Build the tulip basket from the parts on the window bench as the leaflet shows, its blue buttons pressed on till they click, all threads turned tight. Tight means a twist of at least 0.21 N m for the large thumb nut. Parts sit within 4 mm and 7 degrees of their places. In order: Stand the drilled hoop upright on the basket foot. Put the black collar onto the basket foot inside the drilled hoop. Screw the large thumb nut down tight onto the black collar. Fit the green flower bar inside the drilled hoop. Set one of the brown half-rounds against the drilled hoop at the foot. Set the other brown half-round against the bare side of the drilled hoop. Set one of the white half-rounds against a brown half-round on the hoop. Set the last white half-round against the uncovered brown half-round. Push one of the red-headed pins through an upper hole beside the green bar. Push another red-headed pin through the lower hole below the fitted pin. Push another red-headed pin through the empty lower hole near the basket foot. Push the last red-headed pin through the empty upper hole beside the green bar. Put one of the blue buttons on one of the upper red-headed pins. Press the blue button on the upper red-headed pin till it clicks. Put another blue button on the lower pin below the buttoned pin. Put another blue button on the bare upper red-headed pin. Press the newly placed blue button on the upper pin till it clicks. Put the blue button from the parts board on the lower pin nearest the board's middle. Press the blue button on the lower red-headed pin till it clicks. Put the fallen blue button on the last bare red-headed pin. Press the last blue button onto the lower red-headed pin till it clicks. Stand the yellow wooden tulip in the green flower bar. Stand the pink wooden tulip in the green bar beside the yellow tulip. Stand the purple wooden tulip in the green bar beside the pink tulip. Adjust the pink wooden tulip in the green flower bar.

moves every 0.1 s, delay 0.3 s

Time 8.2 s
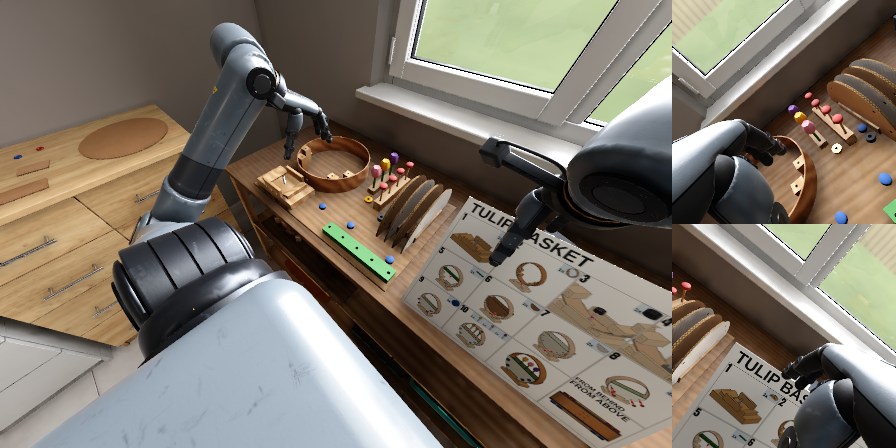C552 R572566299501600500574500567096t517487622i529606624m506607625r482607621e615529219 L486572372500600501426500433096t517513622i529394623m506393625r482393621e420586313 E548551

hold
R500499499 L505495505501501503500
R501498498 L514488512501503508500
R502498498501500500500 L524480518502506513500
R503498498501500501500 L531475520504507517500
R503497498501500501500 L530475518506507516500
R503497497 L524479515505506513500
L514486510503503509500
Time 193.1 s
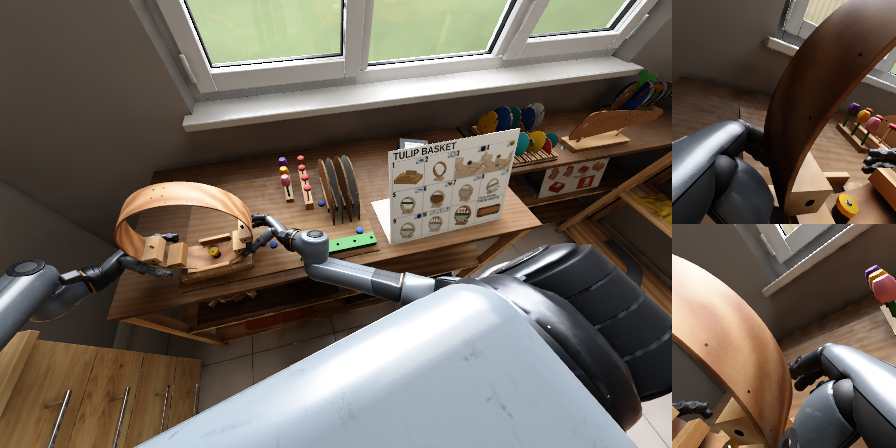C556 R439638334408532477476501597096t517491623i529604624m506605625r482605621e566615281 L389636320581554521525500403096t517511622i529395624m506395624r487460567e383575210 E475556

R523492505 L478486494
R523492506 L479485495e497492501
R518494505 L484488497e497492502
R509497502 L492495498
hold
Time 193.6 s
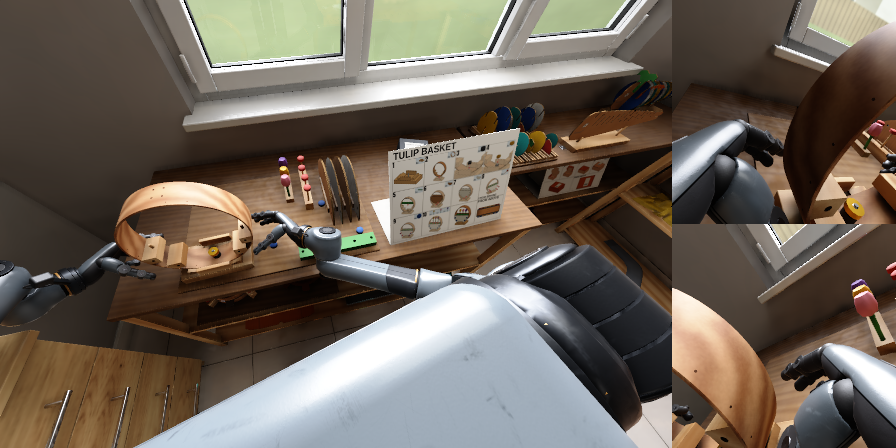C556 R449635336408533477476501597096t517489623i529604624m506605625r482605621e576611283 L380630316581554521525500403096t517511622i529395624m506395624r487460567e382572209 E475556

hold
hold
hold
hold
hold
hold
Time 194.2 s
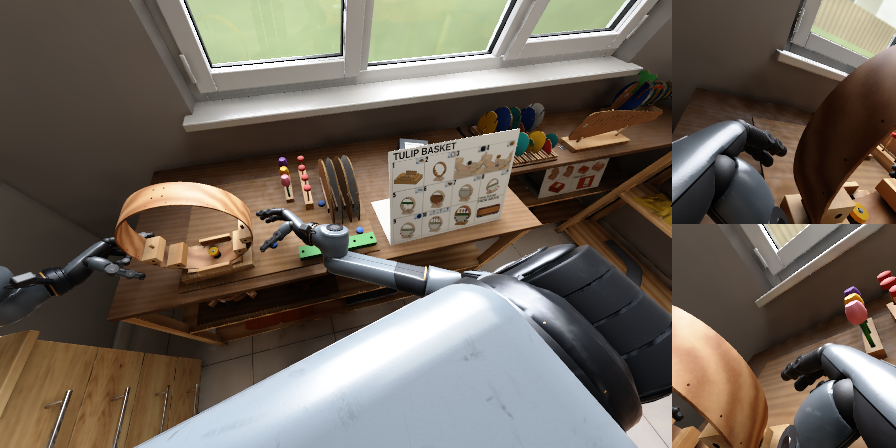C556 R451634336408532477476501597096t517489623i529604624m506605625r482605621e578610283 L378629316581554521525500403096t517511622i529395624m506395624r487460567e382571209 E475556

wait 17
R506494505502500496500t500503501i499495501m500498500r500498500e511487519 L498503491499500502500t500492501i499506501m500503500
R512487509503500492500t500508501i499489501m500492500r501493500e521473537 L495506481497501505500t500486501i499511501m500509500
R514476511505500490500t500512501i499487500m500488500r501489500e525460548 L493508472495501508500t500484501i499514500m500513500
R512467511507500490500t500512500i499489500m500488500r501489500e522451551 L494509467494502510500t500486500i499511499m500513500
R507458509508499489500t500510500i499490500m500488500r501490500e514444551 L501508462492503513500t500486500i499511500m500512500
R501454506508498489500t500510500i499488500m500488500r501489500e506443546 L511506462490505515500t500485500i499513500m500512500
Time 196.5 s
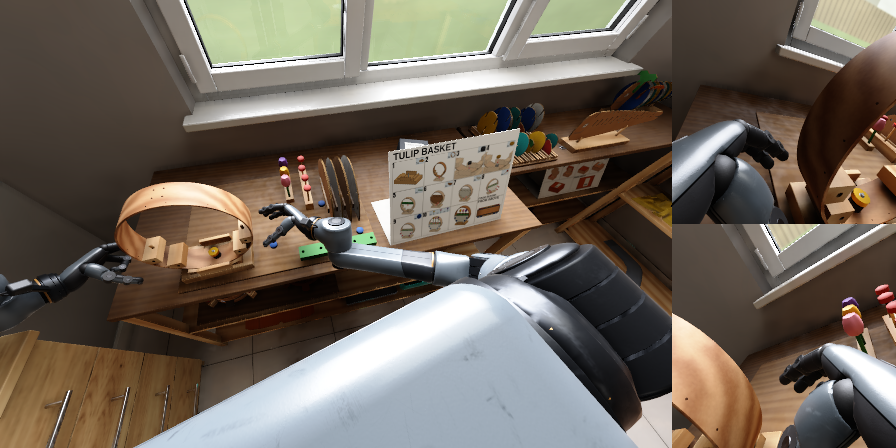C556 R455629339412542479476499597082t517497624i528593625m506597625r483598621e585600296 L376632308578561518524498403076t517498623i528407625m506403624r487460567e381567204 E475556

R496453503508498488500t500513500i499489500m500488500r501489500e498443542 L523502466489507515500t500493500i499513500m500512500
R492453501507497487500t500511500i499489500m500488500r501489499e490443538 L533497472489508514500t500496500i499510500m500512500
R487454498507496486500t500509500i499488500m500488500r501488499 L540492481491509514500t500498500i500505500m500505500
R482455496507496484500t500509500i499489500m500488500r501488500 L544489491493510513500m500505500
R477456494506496483500t500509500m500494500r501489500 L546487502496510512500t500497500
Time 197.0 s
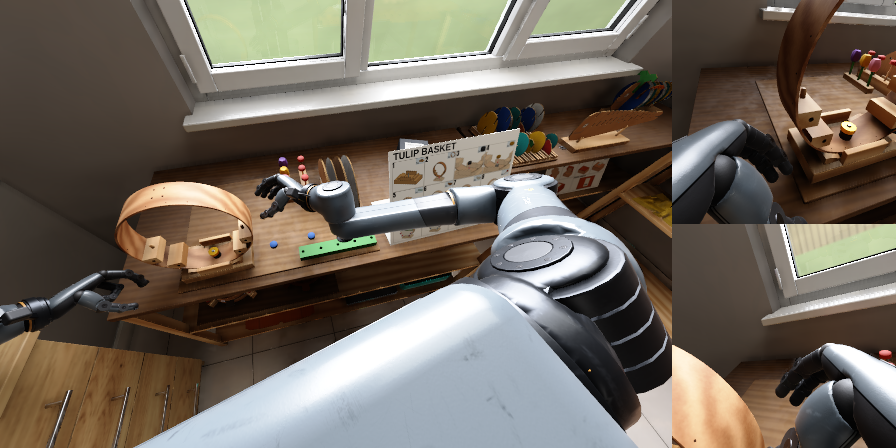C556 R455606343423562485473490596046t517515624i526576625m506578625r484580621e587570320 L384635289559581498517485403041t517482623i526426624m506423624r487460567e380547193 E475556

R473458492505496482500t500509500m500494500r500495500 L544486512499510511500t500499500i500502500m500501500
R469462489505497481500t500502499i500497499m500498499r500496500e449456522 L539487522501509511500t500494499i500504499m500503499r500500498
R466466487505498480500t500501500i500499500m500498500 L534489530504506511500t500499500i500499500m500501500r500499500
R462469485505499480500t500501500i500499500m500499500 L526491536506503512500t500496500i500501500m500502500r500500499
R461473483504500480500t500506499i500498500m500498500 L519494539507501512500t500502501i500498501m500499501r500500501
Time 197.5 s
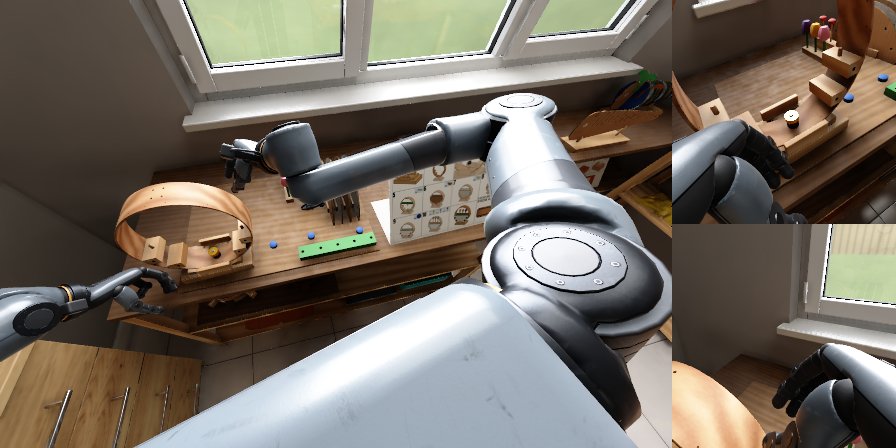C556 R443584340448585489463490592022t517527624i525565625m506566625r486567621e568545334 L406629291537592484504482402034t517479623i526429624m506427624r487460566e380540194 E475556

R460478482503501480500t500502500i500500499m500499500e429468493 L513499541509499512500
R459483481503503481500i500501500e427470484 L509503542510496513500t500502500i500499500
R462490482504504484500 L505508539509494513500
R466496483503505487500 L501512535508494512500
R474502487502504490500 L499516527506495509500
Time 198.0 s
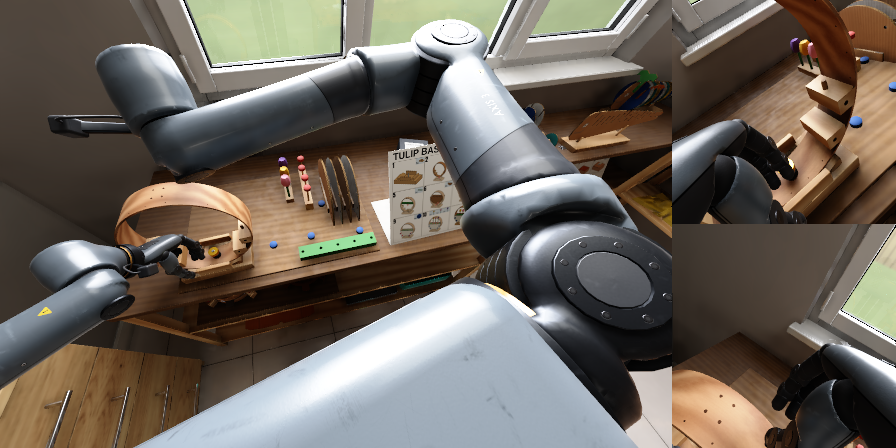C556 R423571331483598495461498592019t517529624i525564624m506565625r486565621e530527333 L415627312514599498507497400034t517478624i526428625m506428625r487460567e380561205 E475556

R482506491502503493500 L499518518504495507500
R491505495 L499512509
L499505502501499502500
hold
hold
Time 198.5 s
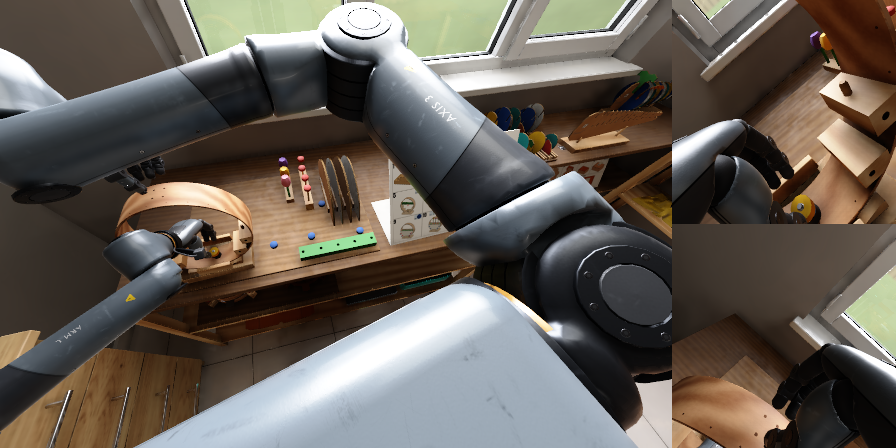C556 R411572325501600500467500594020t517528624i525565625m506565625r486565621e509525323 L415634326500600508515508402034t517478623i526428625m506428625r487460567e385577214 E475556

hold
L500500500
hold
hold
R502506500500501500500 L499505500
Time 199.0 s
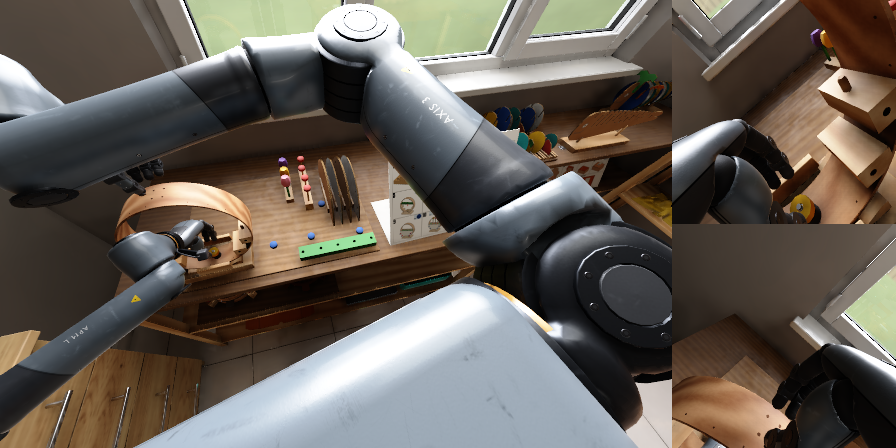C556 R411572325500600500467500594020t517528624i525565625m506565625r486565621e509525323 L414634326499600508516508402034t517478623i526428625m506428625r487460567e385578214 E475556

R504513501 L498510501
R503514501 L498513501
R501512501 L498513501
R500510499 L499512500
R500509499e498500499 L499511500
L499507500
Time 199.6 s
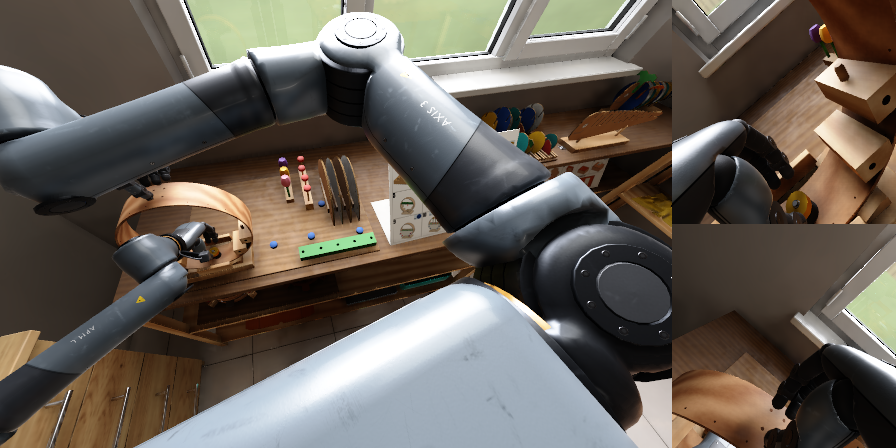C556 R412577326500600500468500595020t517528624i525565625m506565625r486565621e510527324 L414638326499600508516508402034t517478623i526428625m506428625r487460567e386580214 E475556

hold
hold
hold
Ri500501500
hold
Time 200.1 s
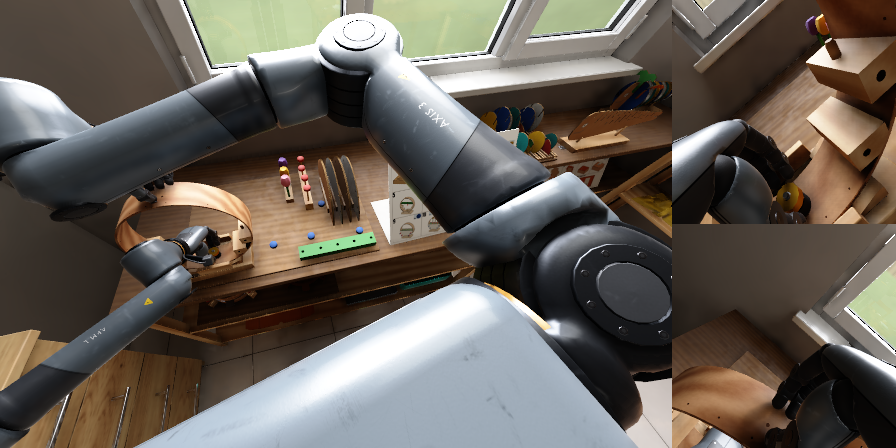C556 R412579326499600500468500595019t517529623i525565625m506565625r486565621e509527324 L413642327499600508516509402034t517478623i526428625m506428625r487460567e386582214 E475556

Rt500499500
L499500501
Rt500498500
Rm500501500 L499501501
R500505500
hold
L495500500t500499500m500501500
Rt501498501 L486500499500498500500t500495499i500502500m500503499r500500499
L483501499500497500500t500498500m500503500r500500501
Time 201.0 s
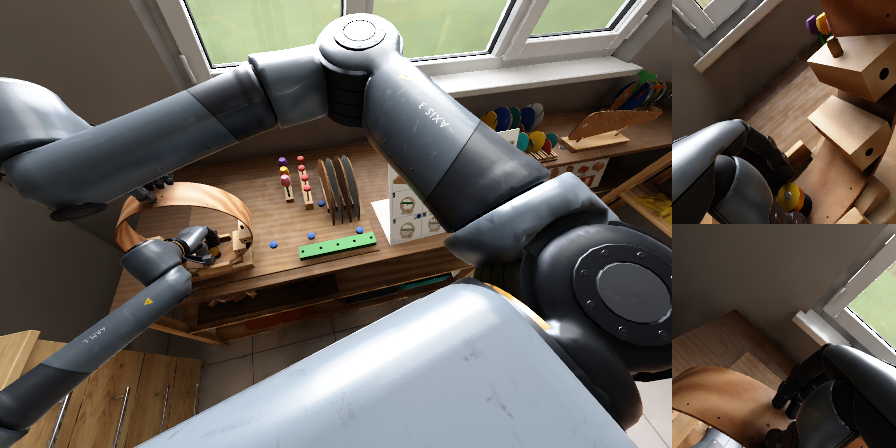C556 R412579326499600500468500595020t517529623i525565624m506565624r486565621e509527324 L413642327499600508516509402034t517478623i526428625m506428625r487460567e386582214 E475556

L488501502t500498500i500501500m500501500r500501500
L505500506t500495499i500502499m500502499r500500498
L529500509t500500501i500501500m500501500r500500499e506511513
L535501503t500497500i500502500m500502500
L525500494t505491499i500503500m500504500r500500498
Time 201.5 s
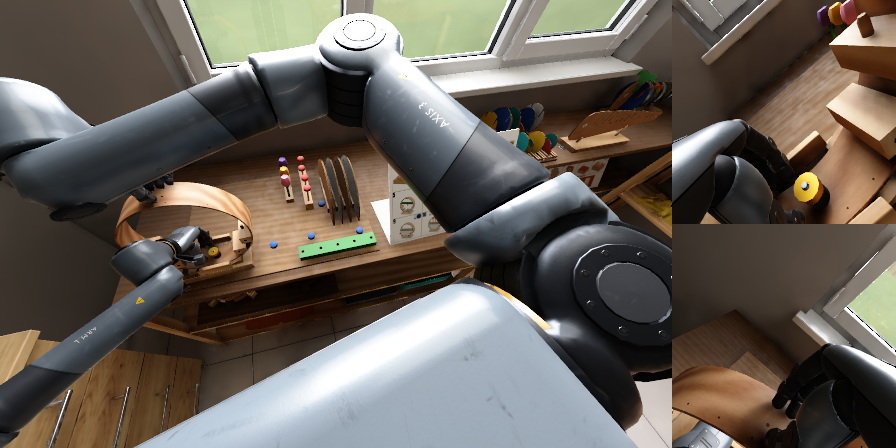C556 R412579326499600500468500595020t517529623i525565625m506565624r486565621e510527324 L409642327498600508518509402027t517475623i526430624m506431624r487460566e386581214 E475556

L497500488t504498499i500500501m500499500r500500501
L469501487t501503500i500499500
Rt500498501 L463501494
R498505499 L475501505
L502500513m500501500
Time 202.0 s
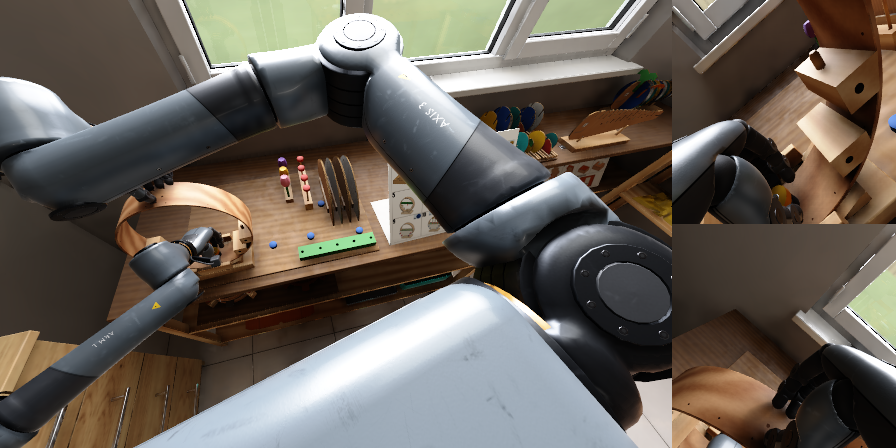C556 R412578325499600500468500595020t518528624i525565625m506565625r486565621e509527324 L413642324498600509518509402028t517474623i526429625m506429625r487460566e386581212 E475556

L529501514
L535500506
L523500493e503505499
R500506500 L496501487t501497500
L469500488
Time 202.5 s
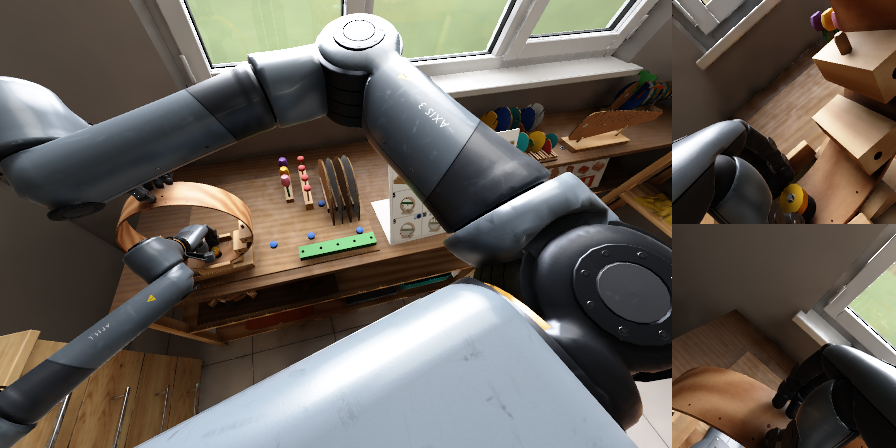C556 R412578325499600499468500595020t517529624i525565625m506565625r486565621e509527324 L416642328498600508518509402031t516478623i526431624m506431624r487460567e388584216 E475556

Rt500497500 L469501495
L492501505
L509500509
L508500506i500502500
hold
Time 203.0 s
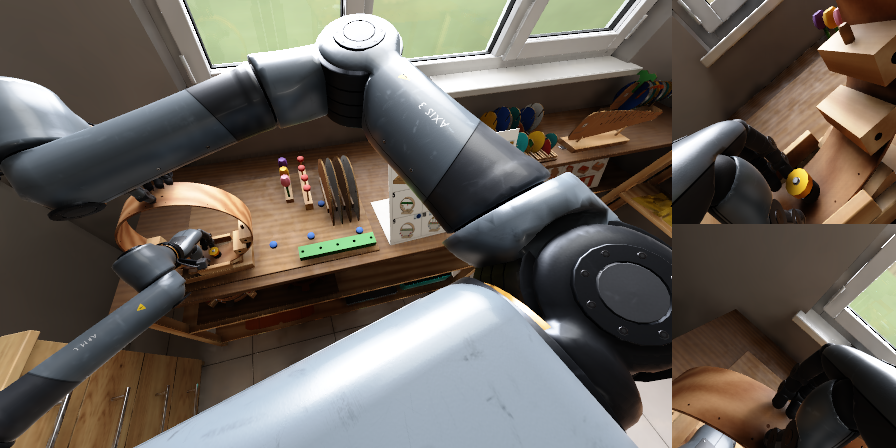C556 R412578326499600500468500595020t517528623i525565625m506565624r486565621e510527324 L411642325499600509518509402029t517475623i526430624m506431624r487460567e386581213 E475556

Li500500501
Rt500498501 Li500499500
L500501501
hold
hold
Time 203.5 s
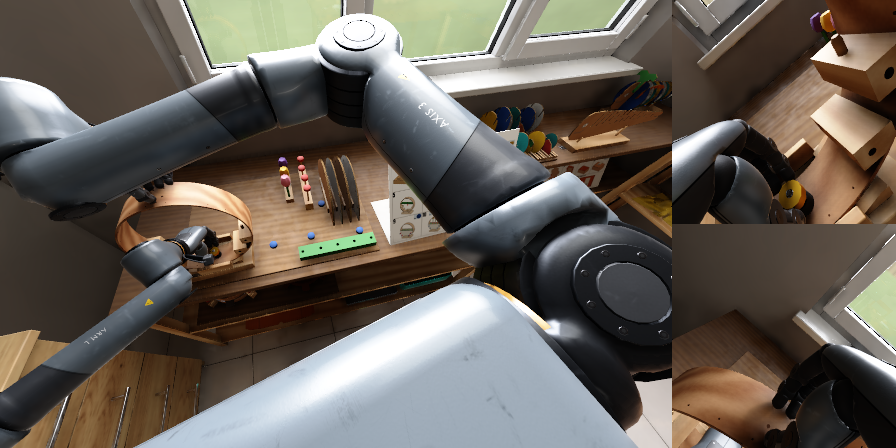C556 R412579326499600500468500595021t517528623i525565625m506565624r486565621e509527324 L412642327498600509518509402028t517475623i526431625m506431624r487460567e387582214 E475556

hold
Lt500503500i500497500m500497500
hold
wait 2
R500500500 L499496500
R500489500 L499489500
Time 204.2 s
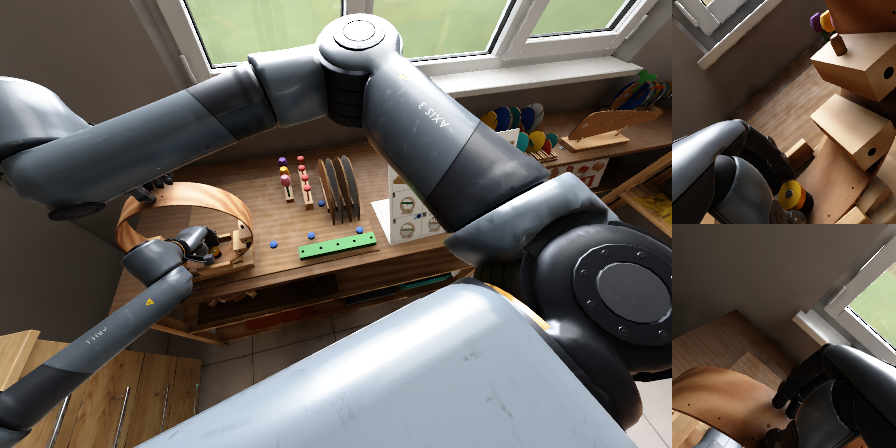C556 R412578326499600500468500595020t517529624i525565625m506565625r486565621e509527324 L413642327498600509518509402033t517478624i526428624m506428624r487460567e386582214 E475556

R500478500 L499483501
R500473499t500501499 L500480500
R501479499t500502499 L501485499
hold
L500499501
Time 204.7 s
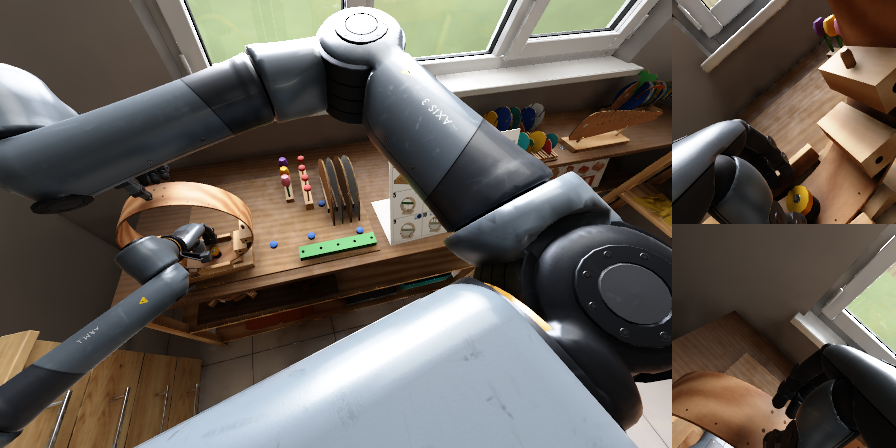C556 R412572325500600500468500595022t517526624i525565625m506565625r486565621e510524323 L413637326498600508518509402034t517478624i526428624m506428625r487460567e385579214 E475556

hold
R500500500 L500500500
hold
hold
R500500499 L501500499
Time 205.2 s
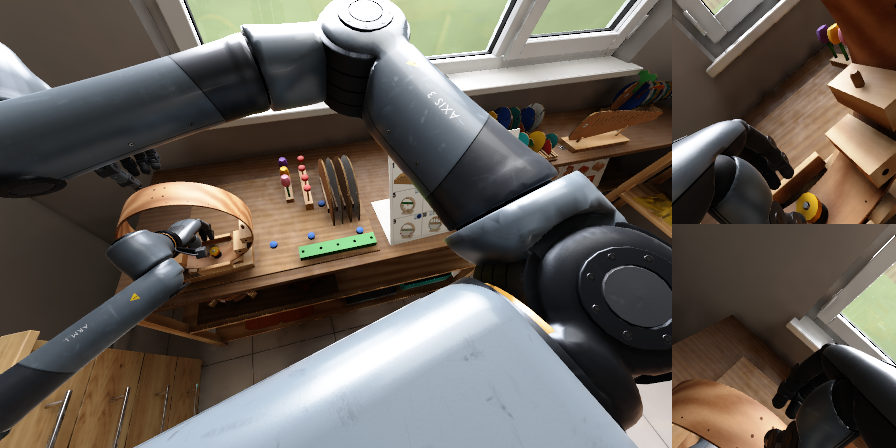C556 R412569325500600500468500595021t517528623i525565625m506565625r486565621e510523323 L413634326498600508518508402034t517478624i526428624m506428625r487460567e385578214 E475556

R500500499
hold
hold
R506497504498500504500t500497500i500503500m500503500r500504500 L500497493499502495500t500503500i500498500m500497500
R514495508497500507500t500491500i501509500m500509500r499509500 L501494484497504489500t500508500i501492500m500492500
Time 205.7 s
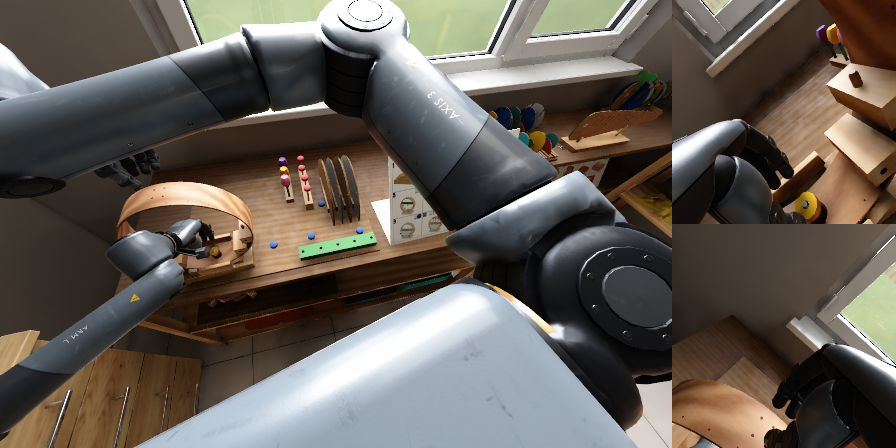C556 R412568325500600500468500595021t517528623i525565625m506565625r486565621e510523323 L413634326498600508518509402034t517478624i526428624m506428625r487460567e385578214 E475556

R524499512495499510500t500486500i501514500m500514500r499512500e538505520 L502489469494507487500t500513500i501487500m500487500e487461477
R532506514494499511500t500483500i502516500m500516500r499513500e548510523 L503484454492509487500t500517500i502484500m500484500e486445471
R538513514494499512500t500482500i502517500m500517500r499516500e557517522 L498479447490508489500t500518500i502483500m500483500
R540519513494498513500t500482500i502517500m500517500r498518500e560521517 L492477445488506491500t500516500i501486500m500485500
R540522512495498514500t500484500i501514500m500515500r498518500 L482476448487504493500
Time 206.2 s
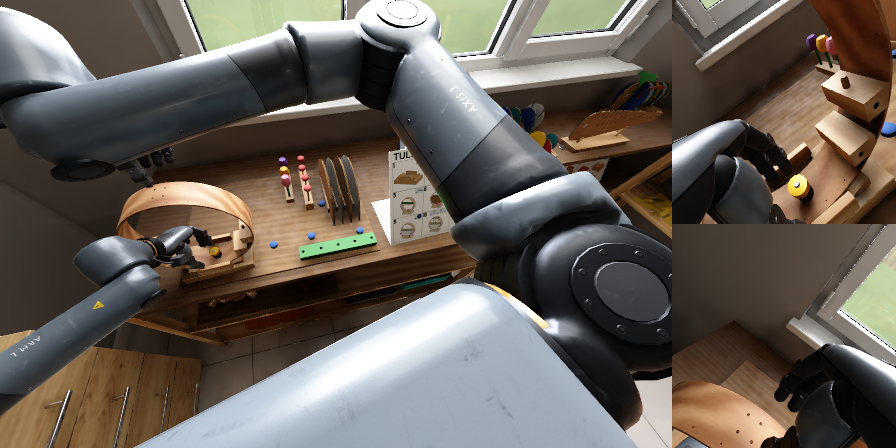C556 R421569329486599493467502594048t517515624i526579625m506579625r485578621e525525331 L414630313516599500509498400060t517491624i527415625m506415625r487460567e380563204 E475556

R539524512495499515500i501509500m500510500 L470474454488501494500
R538526512495500516500 L457474466491498493500i500499500
R536528511495501517500 L446475480494495492500
R533532510495501518500 L440478494498493490500
R529537509496502518500 L437482504501491488500
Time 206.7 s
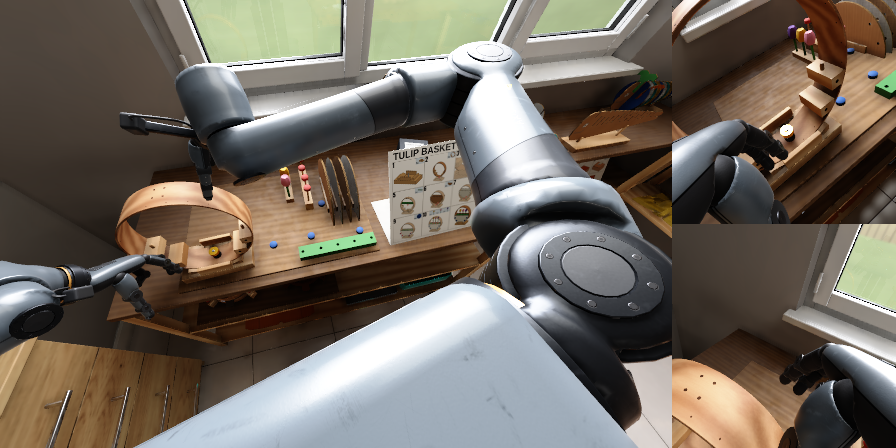C556 R442580336460590484464501593090t517493624i528600625m506600625r483600621e560539336 L402617286529593479503478403090t516507624i528400625m506400625r487460567e383528191 E475556

R524540507496502517500 L437488513505490485500
R519543505495502516500e532537477 L440494519508489483500
R513546503495503514500e521542477 L446502526511489481500
R507547501495503512500e512548476 L456511533513489480500
R501548500496503510500e504552475 L479525538513490480500
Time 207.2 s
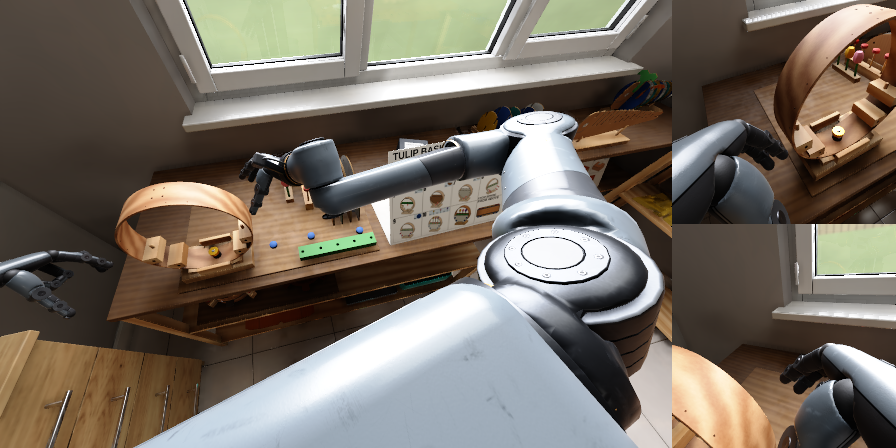C556 R456599339433571478467498594090t517493624i528600625m506600625r483600621e586558325 L370608290555583491513481403090t517507624i528400625m506400625r487460567e381534195 E475556

R496547499497503508500e496552475 L504535540513491482500
R490541496497503506500e489546478 L526539532510494487500e507549513
R485534494498502504500 L538537523506496492500e510542500
R483525494499501503500 L537531516504497495500
R484518495 L528523512503497497500
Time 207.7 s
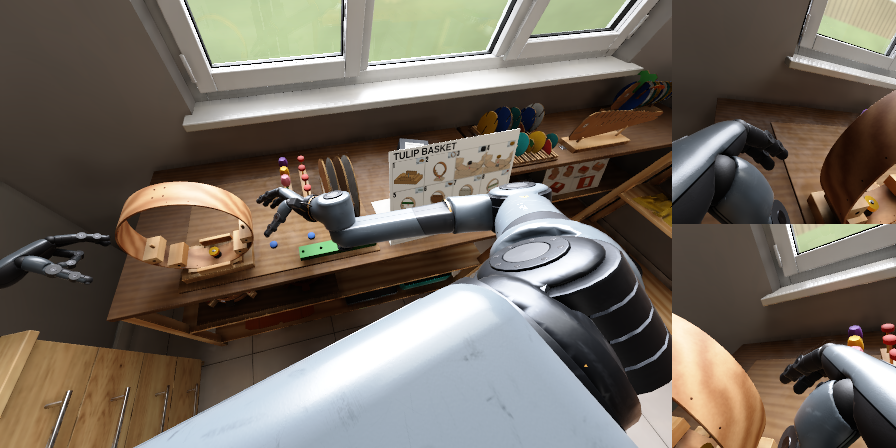C556 R455624338421557477472500596090t517493624i528600625m506600625r483600621e587584312 L365620310579558517524497403090t517507624i528400625m506400625r487460567e379562210 E475556

R490510497 L515513507
hold
L500500500500500500500
L500500500
hold
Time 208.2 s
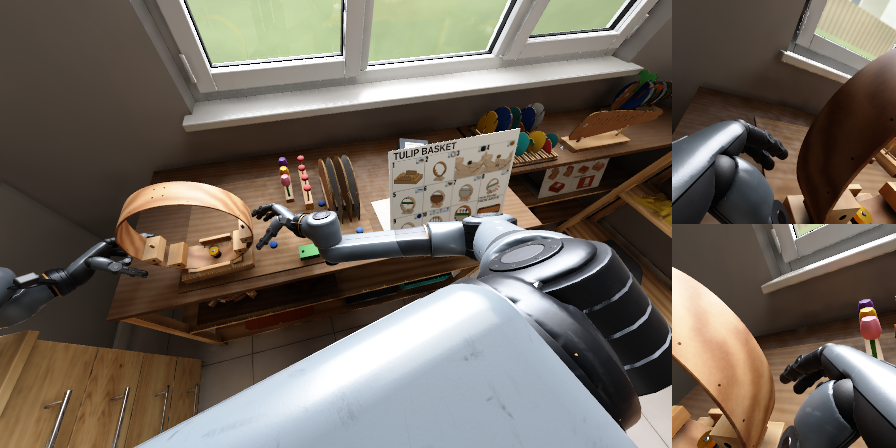C556 R449632336419555477473500596090t517493624i528600625m506600625r483600621e581594308 L378630316582553523527500404090t517507624i528400625m506400625r487460567e382572209 E475556

L500500500
hold
R501500501
hold
R500500501
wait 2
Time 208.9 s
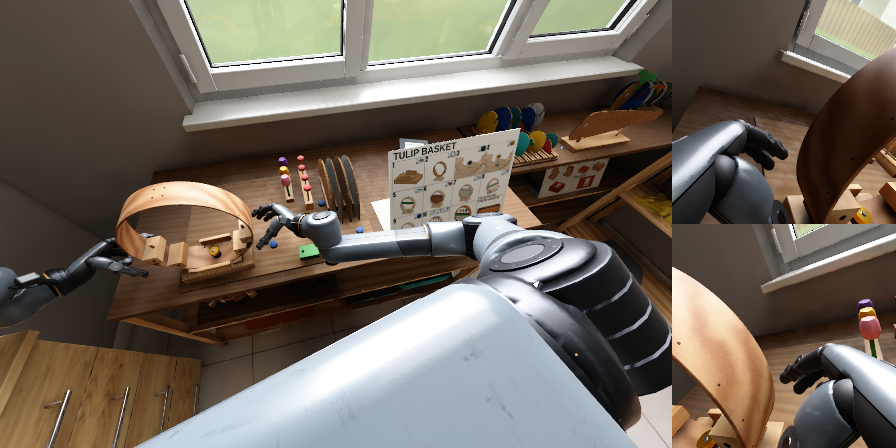C556 R449632336419555477473500596090t517493624i528600625m506600625r483600621e580594308 L378630317582553523527500404090t517507624i528400625m506400625r487460567e382572210 E475556

hold
R494504497 L508504502
R487508494499501500500 L515508504
R484510493 L518510505
R485510494 L518510505
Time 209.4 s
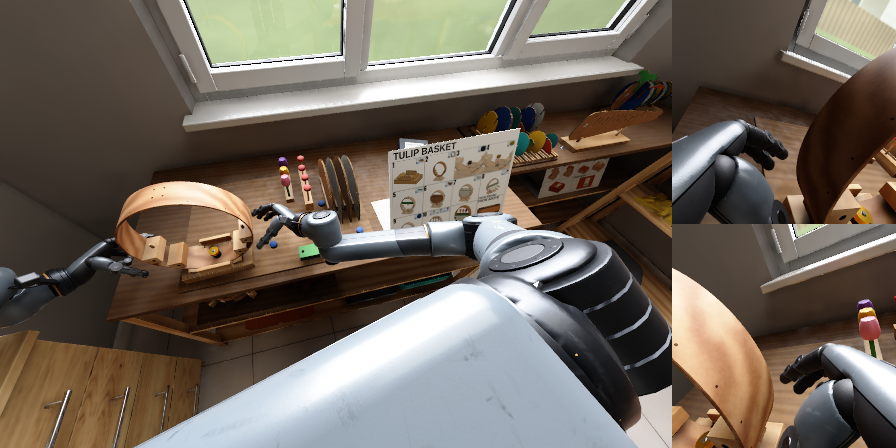C556 R448632336419555477473500596090t517493624i528600625m506600625r483600621e579595308 L379630317582553523527500404090t517507624i528400625m506400625r487460567e382572210 E475556

R485509494 L519510505
R486508494 L517509504
R492505496 L510505503
L503502501
R500500500
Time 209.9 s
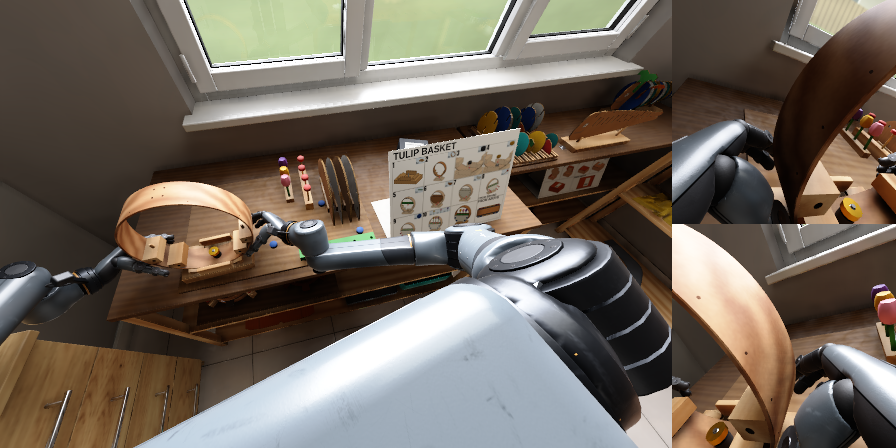C556 R439638332419554478474501596090t517493624i528600625m506600625r483600621e571601305 L389636319582553523527500404090t517507624i528400625m506400625r487460567e383575209 E475556

hold
hold
R500500502e499497503 L500500501
R499500504e499497503 L500500502
Re499499502
Lt500499500
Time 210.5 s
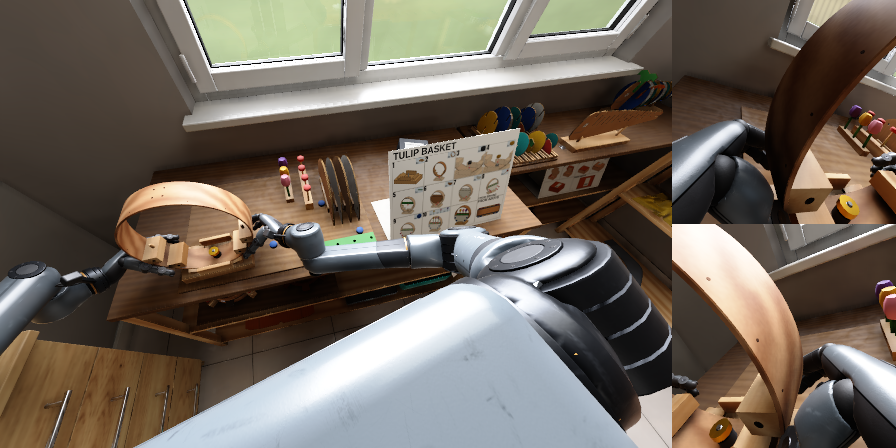C556 R439638332419554478474500596090t517493624i528600625m506600625r483600621e570601305 L389637320582553523527500404090t517507624i528400625m506400625r487460567e384575210 E475556

hold
R500499500
hold
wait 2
Rt500496499i500505499m500505500r500505500 Lt500505499i500495499m500495500
hold
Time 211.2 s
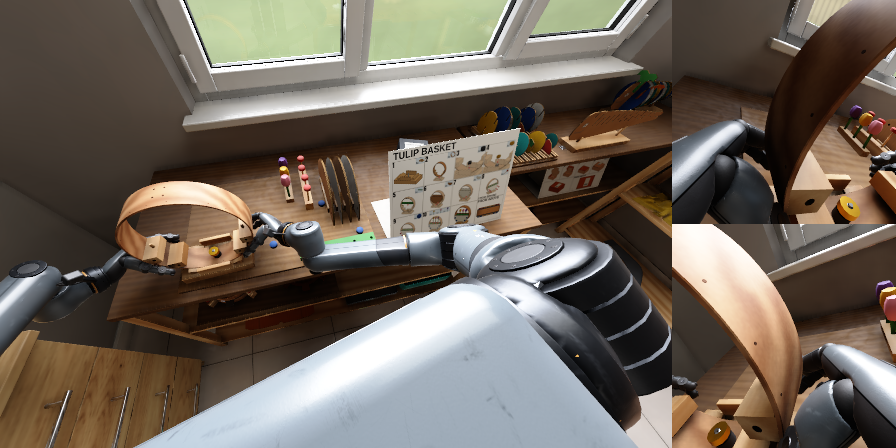C556 R438638333419554478474501596090t517493624i528600625m506600625r483600621e570601306 L389637320582553523527500404090t517506624i528400625m506400625r487460567e384576210 E475556

hold
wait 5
R502499500 L498499499
R506496499 L496497495
R512492500 L491493493
R518488503 L484488493
